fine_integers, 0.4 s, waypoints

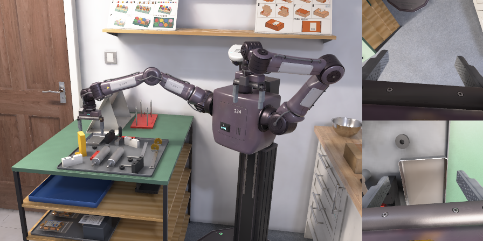R 485 -674 83, -1 0 -100, 62 -79 0, 110. L 259 164 384, 0 0 -100, 0 100 0, 110. Base. Camera 1413 961 779, -66 -67 -33, -72 70 2
48520,-67417,8265,-29679,-10225,76,11000,25881,16408,38422,-10,-31393,3,11000,0,0,0

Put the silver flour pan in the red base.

48165,-67850,3225,-29819,-9984,-62,11000,25913,16368,38422,-9,-31401,15,11000,17,-20,-4
